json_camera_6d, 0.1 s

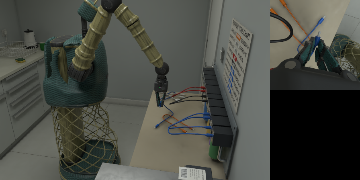R 165 82 1569, 0 92 40, -97 -9 21, 13. Base. Camera 1688, 0 -91 -41
{"arm": {"position": [0.165, 0.082, 1.569], "rotation": [-0.232, 0.388, -0.892, -0.973, -0.094, 0.212], "gripper": 0.013}, "base": [0.000, 0.000, 0.000]}

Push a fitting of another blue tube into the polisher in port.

{"arm": {"position": [0.177, 0.048, 1.574], "rotation": [-0.232, 0.392, -0.890, -0.973, -0.093, 0.213], "gripper": 0.000}, "base": [0.000, 0.000, 0.000]}
